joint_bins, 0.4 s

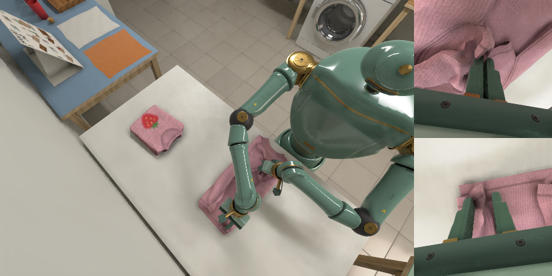R joints 92 9 -96 61 -141 72 42, 698 -55 31, 50 1 -87, 0 -100 -1, 26. L joints 71 13 -77 105 -143 90 84, 408 -92 33, 0 -44 -90, 42 -82 40, 3. Torso joints 250. Base. Camera 756 -76 948, -28 -31 -91, -70 71 -2

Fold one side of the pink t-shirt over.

138 135 128 142 130 139 126 71 128 128 128 128 128 128 128 0 128 128 128 128
